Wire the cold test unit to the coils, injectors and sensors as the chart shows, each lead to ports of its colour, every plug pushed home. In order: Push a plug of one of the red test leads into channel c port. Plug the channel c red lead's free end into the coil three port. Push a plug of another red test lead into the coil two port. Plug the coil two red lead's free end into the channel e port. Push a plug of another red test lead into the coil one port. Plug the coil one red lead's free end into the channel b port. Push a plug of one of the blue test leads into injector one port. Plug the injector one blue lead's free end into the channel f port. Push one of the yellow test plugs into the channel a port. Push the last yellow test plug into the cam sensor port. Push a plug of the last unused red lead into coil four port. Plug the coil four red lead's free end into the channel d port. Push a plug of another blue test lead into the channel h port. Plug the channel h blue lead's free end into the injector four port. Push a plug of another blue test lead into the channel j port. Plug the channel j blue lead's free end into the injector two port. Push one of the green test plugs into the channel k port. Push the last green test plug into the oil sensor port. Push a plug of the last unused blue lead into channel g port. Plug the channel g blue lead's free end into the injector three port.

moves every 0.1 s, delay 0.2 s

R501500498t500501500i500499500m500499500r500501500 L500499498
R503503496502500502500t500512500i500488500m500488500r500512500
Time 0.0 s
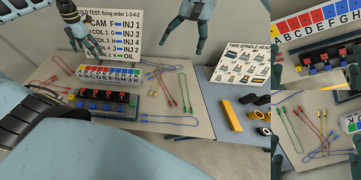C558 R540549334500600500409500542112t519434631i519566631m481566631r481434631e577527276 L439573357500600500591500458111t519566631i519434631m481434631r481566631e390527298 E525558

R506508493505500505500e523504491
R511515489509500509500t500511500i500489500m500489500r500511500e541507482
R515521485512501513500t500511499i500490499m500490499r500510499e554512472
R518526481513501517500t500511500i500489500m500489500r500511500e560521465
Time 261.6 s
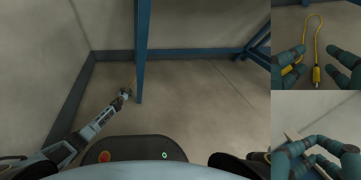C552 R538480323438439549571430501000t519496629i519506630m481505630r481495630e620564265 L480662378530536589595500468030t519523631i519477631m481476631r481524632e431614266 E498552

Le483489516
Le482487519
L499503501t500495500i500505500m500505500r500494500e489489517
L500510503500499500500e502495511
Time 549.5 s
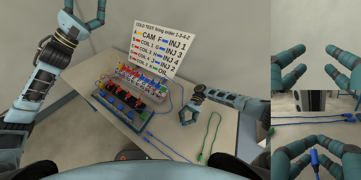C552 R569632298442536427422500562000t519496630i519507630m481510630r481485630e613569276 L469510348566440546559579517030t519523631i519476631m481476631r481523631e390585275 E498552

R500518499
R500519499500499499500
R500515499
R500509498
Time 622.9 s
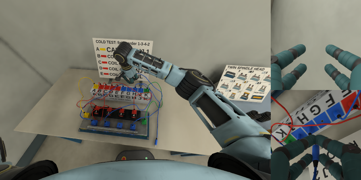C552 R488609358514597522421497562000t519494630i519505630m481512632r481487632e547565308 L392488344512425565547562563030t519523631i519476631m481476631r481523631e382585255 E498552

R495525500500498499500
hold
hold
hold
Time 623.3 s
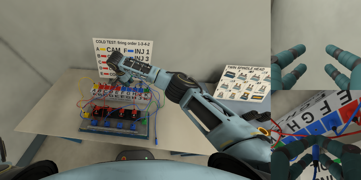C552 R484618359517596522420500560000t519494630i519505630m481512632r481487632e540567307 L393488344512425565547562563030t519523631i519476631m481476631r481523631e381585255 E498552

hold
hold
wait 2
R503500498
hold
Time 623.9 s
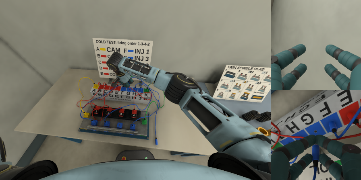C552 R484618359516596522420500560000t519494630i519505630m481512632r481487632e541567307 L393488344512425565547562563030t519523631i519476631m481476631r481523631e381585255 E498552

hold
hold
hold
R501507499501499499500e498498500
R501515499502498498500e498503498
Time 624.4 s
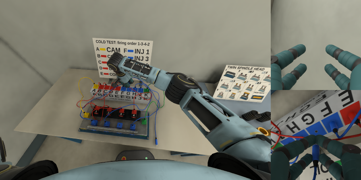C552 R484618359516596522420500560000t519494630i519505630m481512632r481487632e541568307 L392488344512425565547562563030t519523631i519476631m481476631r481523631e381585255 E498552

R501522500503497498500e497506498
R501523500503497498500
R501520500
R502515499
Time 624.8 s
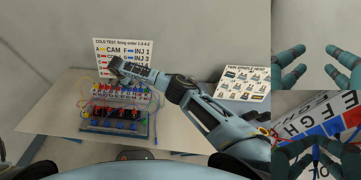C552 R484625360518595525418501557000t519494630i519505630m481512632r481487632e541569306 L392488344512425565547562563030t519523631i519476631m481476631r481523631e381585255 E498552

R502511498
R502508498
hold
hold
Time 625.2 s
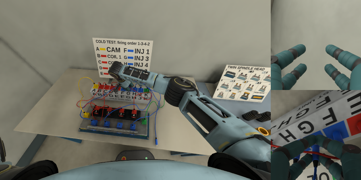C552 R485629359518595526418500557000t519494630i519505630m481512632r481487632e540571306 L393488344512425565547562563030t519523631i519476631m481476631r481523631e381585256 E498552

hold
hold
R500499497498500501500
R499499496496500502500
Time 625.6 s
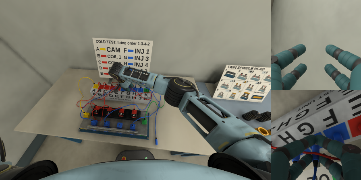C552 R485630359518595526418500557000t519494630i519505630m481512632r481487632e540571306 L392488344512425565547562563030t519523631i519476631m481476631r481523631e381585256 E498552

hold
R500500497498499502500
hold
hold
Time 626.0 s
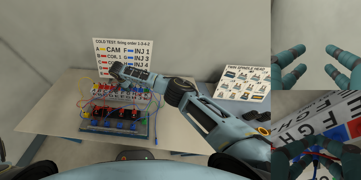C552 R484630359517596523418501557000t519494630i519505630m481512632r481487632e540571305 L392488344512425565547562563030t519523631i519476631m481476631r481523631e381585255 E498552

hold
Rt500512493i500481489m500475487r500525487
Rt500520487i500470478m500464475r500537475
Rt500525483i500464470m500457467r500543467
R501501498t500525483i500463469m500457466r500543466
hold
R501502498
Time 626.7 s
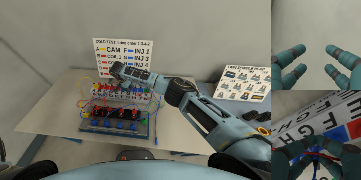C552 R484630359516596523417500556000t519496629i519505629m481511631r481488631e541571306 L392488344512425565547562563030t519523631i519476631m481476631r481523631e381585255 E498552

R501505499
R501508499
R501510499
R501512499
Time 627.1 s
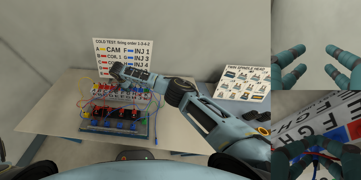C552 R484630359516596523417500556000t519496629i519505629m481511631r481488631e540572306 L392488344512425565547562563030t519523631i519476631m481476631r481523631e381585256 E498552

hold
hold
hold
R502500499
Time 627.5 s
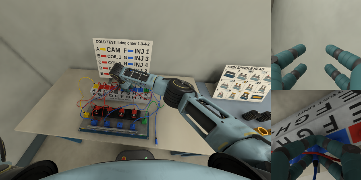C552 R484632359516596524417500556000t519496629i519505629m481511631r481488631e539572306 L392488344512425565547562563030t519523631i519476631m481476631r481523631e381585256 E498552

R502495499
R502494499
hold
hold
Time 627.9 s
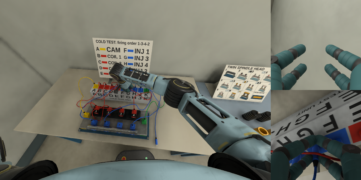C552 R484632359516596523417500556000t519496629i519505629m481511631r481488631e540572305 L392488344512425565547562563030t519523631i519476631m481476631r481523631e381585255 E498552

hold
Rt500521486i500467474m500461471r500539471
Rt500506495i500485489m500478487r500522487
Rt500488501i500509500m500502498r500498498
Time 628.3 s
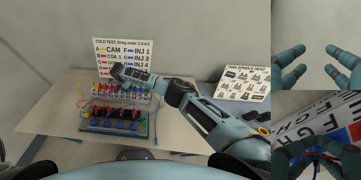C552 R484632358516596522417500556000t519496629i519505629m481511631r481488631e541572305 L392488344512425565547562563030t519523631i519476631m481476631r481523631e381585255 E498552

Rt500482502i500518502m500512500r500489500
Rm500513500r500488500
R501499498m500512500
Rm500505500r500496500
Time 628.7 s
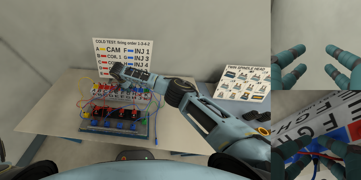C552 R484631359516596523417500556021t519480631i519517630m481519631r481480631e541572305 L393488344512425565547562563030t519523631i519476631m481476631r481523631e381585255 E498552

Rm500501500
R500494498m500499500r500501500
R498482494
R496469487
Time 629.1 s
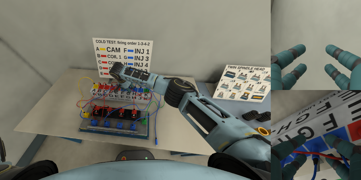C552 R484630358516596523417500556029t519477631i519522631m481524631r481476631e541572305 L392488344512425565547562563030t519523631i519476631m481476631r481523631e381585255 E498552

R495459478
R495454467
R497454456501500501500
R505461449502499503500e525489507
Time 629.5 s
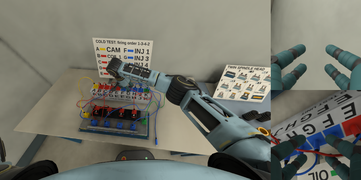C552 R482617351515596523417500556029t519477631i519523631m481523631r481477631e543569307 L392488344512425565547562563030t519523631i519476631m481476631r481523631e381585255 E498552

R515472445503497507500e541490507
R529486446503495511500e558490505
R541498447502492514500e572501497
R549506448498491515500e579508488
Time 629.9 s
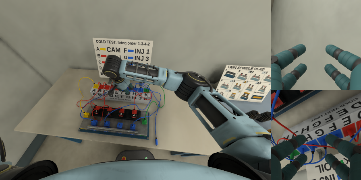C552 R485608336507596528416491553029t519477631i519523631m481523631r481477631e556566309 L393488344512425565547562563030t519523631i519476631m481476631r481523631e382585256 E498552

R551510449494489515500
R549511450489489514500
R546511453485488512500
R541511456481489511500e559514461
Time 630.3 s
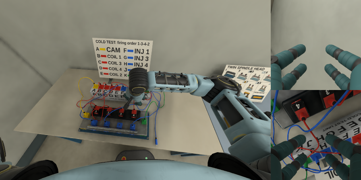C552 R501611317484596522413476542029t519477631i519523631m481523631r481477631e582569303 L392488344512425565547562563030t519523631i519476631m481476631r481523631e381585256 E498552

R537510460479490509500
R533509464477491508500
R529508467476492507500
R526508470476493506500
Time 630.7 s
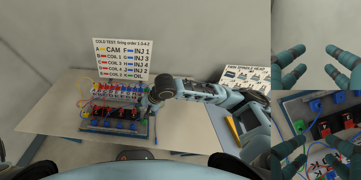C552 R512614305474596501411475538029t519477631i519523631m481523631r481477631e601573290 L392488344512425565547562563030t519523631i519476631m481476631r481523631e381585256 E498552

R523507472476494506500
R520507474475495506500
R518507476475496505500
R517508477475497505500
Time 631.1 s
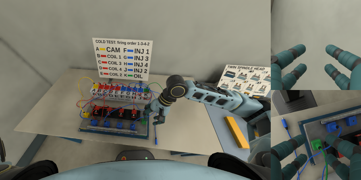C552 R520616295468591473410479537029t519477631i519523631m481523631r481477631e609573282 L392488344512425565547562563030t519523631i519476631m481476631r481523631e381585256 E498552

R515508478475497504500
R514509480475498504500
R513510481475498504500
R511511482475499504500
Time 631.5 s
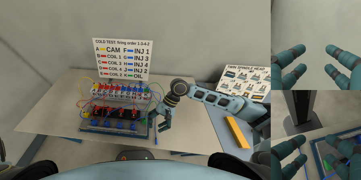C552 R525618287464577447409485540029t519477631i519523631m481523631r481477631e611575278 L392488344512425565547562563030t519523631i519476631m481476631r481523631e381585256 E498552

R510513483476499504500
R509521485478500503500
R508532486480500503500
R506544488482501502500
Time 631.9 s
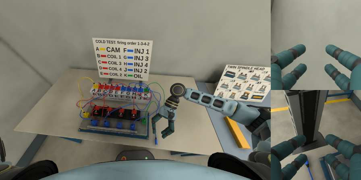C552 R528623281461557428410492542029t519477631i519523631m481523631r481477631e610579276 L392488344512425565547562563030t519523631i519476631m481476631r481523631e381585256 E498552

R505555490485501502500e484524501
R504556492489501501500
R503550493492500501500
R502536495
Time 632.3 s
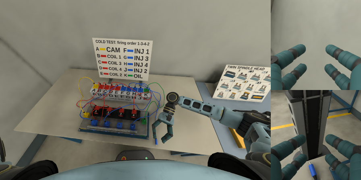C552 R530641277459540418410498544029t519477631i519523631m481523631r481477631e605587276 L392488344512425565547562563030t519523631i519476631m481476631r481523631e381585256 E498552

R502521496498500500500
hold
hold
hold
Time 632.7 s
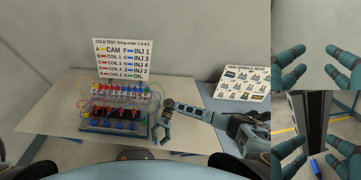C552 R530648277459537416410500544029t519477631i519523631m481523631r481477631e601591276 L392488344512425565547562563030t519523631i519476631m481476631r481523631e381585256 E498552

hold
hold
hold
R500499500
R499499500
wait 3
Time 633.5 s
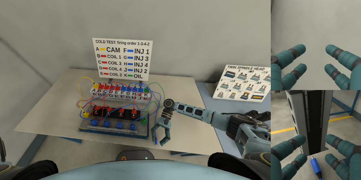C552 R530648277459537417410500544029t519477631i519523631m481523631r481477631e601591276 L392488344512425565547562563030t519523631i519476631m481476631r481523631e381585256 E498552

R501508500500501500500t500503500i500497500m500496500r500503500
R502516501t500507498i500488497m500488497r500512497
R501522501499501500500t500503500i500497500m500497500r500503500
R501522501t500509497i500485495m500486495r500515495
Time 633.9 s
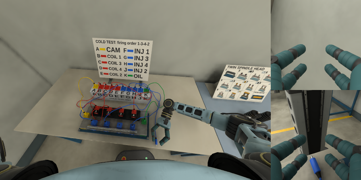C552 R530650277458537417410500545023t519480631i519519631m481520631r481480631e601592276 L392488344512425565547562563030t519523631i519476631m481476631r481523631e381585256 E498552

R501517500t500498501i500504501m500503501r500497501
R500511500
R501506499m500507503r500492503
Ri500504501
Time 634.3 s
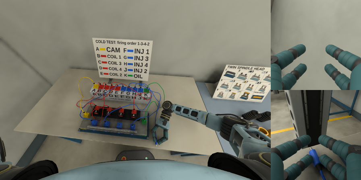C552 R530657278458536417411500545020t519481631i519517630m481517630r481483630e597595277 L392488344512425565547562563030t519523631i519476631m481476631r481523631e381585256 E498552

Rm500503501
Rr500496501
Rm500504501r500495501
hold
Rt500504500i500496500m500497501r500503501
Rm500496500
Rt500505500i500495500m500496500
Rt500505500i500496500m500494500r500506500
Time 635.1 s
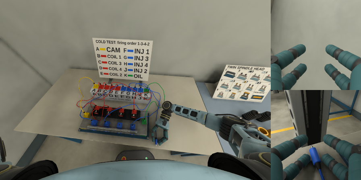C552 R530657278458536417411500545020t519482631i519518631m481517631r481483631e597595277 L392488344512425565547562563030t519523631i519476631m481476631r481523631e381585256 E498552

Rt500504500i500496500
Rt500505500i500496500m500494500r500506499
Rt500505500i500496500m500499499r500502499
Rt500505500i500496500m500499499
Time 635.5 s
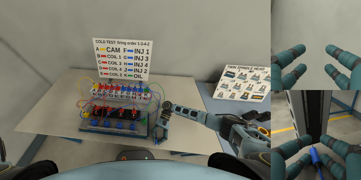C552 R530657278458536417411500545009t519487631i519513631m481514632r481485632e597595277 L392488344512425565547562563030t519523631i519476631m481476631r481523631e381585256 E498552

Rt500505500i500496500
Rt500505500i500495500
Rt500503500r500501500
Rt500502499i500496498m500495498r500506498
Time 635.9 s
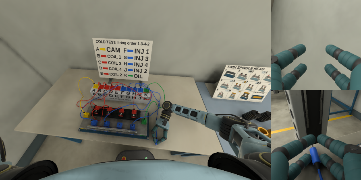C552 R530657278458536417411500545000t519493631i519509631m481514631r481485631e597595277 L392488344512425565547562563030t519523631i519476631m481476631r481523631e381585256 E498552

Rt500505497i500490495m500488496r500512496
Rt500509494i500485491m500482492r500518492
R500499499t500510494i500484491m500483492r500519491
R500496499i500485492
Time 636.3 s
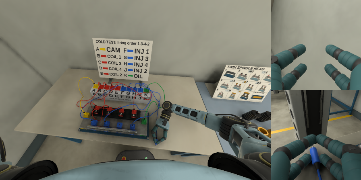C552 R530657278458536417411500545000t519495631i519507631m481511630r481485631e597595277 L392488344512425565547562563030t519523631i519476631m481476631r481523631e381585256 E498552

R500489499m500485493r500519492
R500480499
R500479499
R500485499
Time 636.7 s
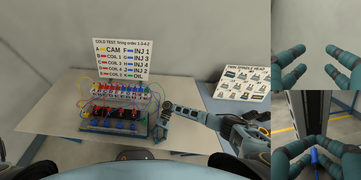C552 R530655277458536417411500545000t519495630i519506630m481510630r481486631e599594276 L392488344512425565547562563030t519523631i519476631m481476631r481523631e381585256 E498552

R501493499500500500500
hold
hold
hold
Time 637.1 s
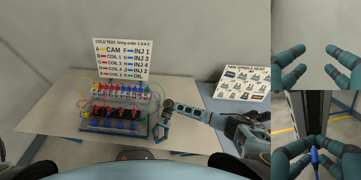C552 R530650278458537417411500545000t519495630i519506630m481510630r481486631e600592276 L392488344512425565547562563030t519523631i519476631m481476631r481523631e381585256 E498552

R499489499501500500500
R498476500502500500500
R495461500504500500500e514482501
R493451501506500499500
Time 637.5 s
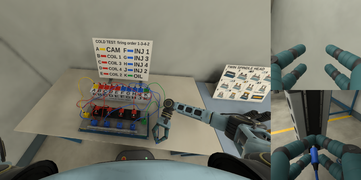C552 R530645278458538418411500545000t519495630i519506630m481510630r481486631e602591276 L392488344512425565547562563030t519523631i519476631m481476631r481523631e381585256 E498552

R490446501508500499500
R487446502510499499500
R482454502512499498500
R478464503515499497500
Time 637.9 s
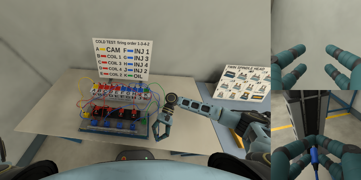C552 R527630279459546421411497545000t519495630i519506630m481510630r481486631e607584276 L392488344512425565547562563030t519523631i519476631m481476631r481523631e381585256 E498552

R474476504518499497500
R471484505521498497500
R469488505522498496500
R469490505522498496500
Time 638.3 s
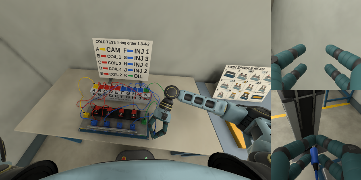C552 R518621280463562431410492542000t519495630i519506630m481510630r481486631e605581281 L392488344512425565547562563030t519523631i519476631m481476631r481523631e381585256 E498552

R469491505522498495500
R469491505522497495500e474494528
R469491505523497495500
R469491506523497495500
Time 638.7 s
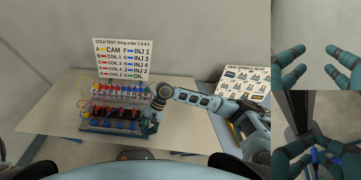C552 R508618283469580449408488536000t519495630i519506630m481510630r481486631e598580289 L392488344512425565547562563030t519523631i519476631m481476631r481523631e381585256 E498552

R469491506523497494500
R470492506522496494500
R470494506522496493500
R470496506522496493500
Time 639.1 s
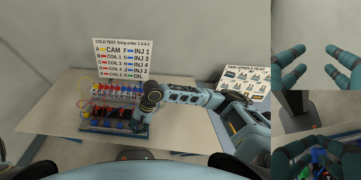C552 R496616286479594473405486528000t519495630i519506630m481510630r481486631e585577299 L392488344512425565547562563030t519523631i519476631m481476631r481523631e381585256 E498552

R470500506522496492500
R470505506522496492500
R470512506521496492500
R470518506521496492500
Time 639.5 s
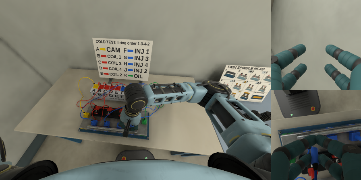C552 R487616289488599494403489521000t519495630i519506630m481510630r481486631e568573306 L392488344512425565547562563030t519523631i519476631m481476631r481523631e381585256 E498552

R471523507520495491500
R473525507519496492500
R478523505516496493500
R484519504513497495500
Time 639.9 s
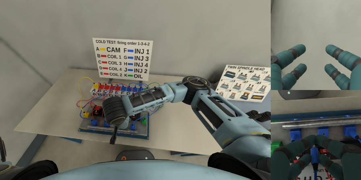C552 R477623292498599516401496514000t519495630i519506630m481510630r481486631e551571308 L392488344512425565547562563030t519523631i519476631m481476631r481523631e381585256 E498552

R491512502508498497500
hold
hold
hold
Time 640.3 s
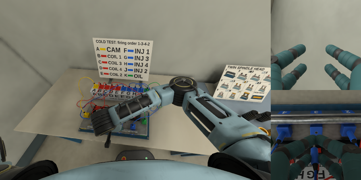C552 R473628294503596527401500511000t519495630i519506630m481510630r481486631e543571307 L393488344512425565547562563030t519523631i519476631m481476631r481523631e381585256 E498552

R501500499
hold
hold
R501501499500501500500
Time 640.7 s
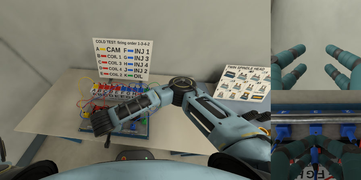C552 R473628294503596527401499511000t519495630i519506630m481510630r481486631e542571306 L392488344512425565547562563030t519523631i519476631m481476631r481523631e381585256 E498552

R500505500500505501500
R500511500501509502500
R499514500501513503500
R499516500502514504500
R498516501502515504500
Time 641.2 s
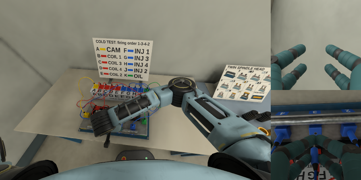C552 R472631294503596527402498518000t519495630i519506630m481510630r481486631e542573306 L393488344512425565547562563030t519523631i519476631m481476631r481523631e381585256 E498552

R498516500502514504500
R499515500501510503500
R500513499
R501510499
